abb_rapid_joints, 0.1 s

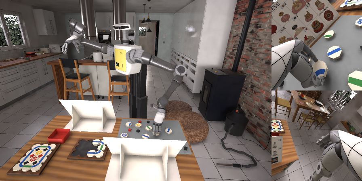R joints 94 59 -48 107 -102 102 -115, 548 -119 1445, 0 0 -100, 100 0 0, 104, tips 9 -10 133, 25 112 135, 7 113 135, -11 113 131. L joints -53 57 2 108 3 -25 73, 215 654 907, 2 1 -100, -83 -55 -2, 31, tips 13 -17 134, 17 -81 135, 7 -47 74, -11 -44 66. Torso joints 915. Base. Camera 893 1291 1609, -56 -74 -37, -80 60 1
T_ROB_R: MoveAbsJ [94.4,58.9,-48.3,107.0,-101.6,101.7,-114.9], vmax, fine, tool0;
T_ROB_R: g_MoveTo 103.7;
T_ROB_R: Set_thumb [8.8,-10.0,133.1];
T_ROB_R: Set_index [24.9,112.2,134.9];
T_ROB_R: Set_middle [6.5,112.7,135.3];
T_ROB_R: Set_ring [-11.4,113.1,131.4];
T_ROB_L: MoveAbsJ [-53.5,56.9,2.4,108.1,3.2,-25.4,73.3], vmax, fine, tool0;
T_ROB_L: g_MoveTo 30.6;
T_ROB_L: Set_thumb [13.1,-17.2,133.7];
T_ROB_L: Set_index [16.7,-80.8,135.1];
T_ROB_L: Set_middle [7.0,-47.3,74.5];
T_ROB_L: Set_ring [-10.7,-43.7,65.8];
Set_torso [915.4];
Set_base [0.0,0.0,0.0];

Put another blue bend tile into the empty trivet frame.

T_ROB_R: MoveAbsJ [94.3,58.8,-48.4,106.9,-101.7,101.7,-115.0], vmax, fine, tool0;
T_ROB_L: MoveAbsJ [-48.6,60.5,0.0,110.6,6.3,-30.3,72.6], vmax, fine, tool0;
T_ROB_L: g_MoveTo 16.0;
T_ROB_L: Set_thumb [13.1,-26.1,132.7];
T_ROB_L: Set_index [17.3,-73.0,134.1];
T_ROB_L: Set_middle [6.9,-47.3,71.5];
T_ROB_L: Set_ring [-10.7,-44.7,62.8];
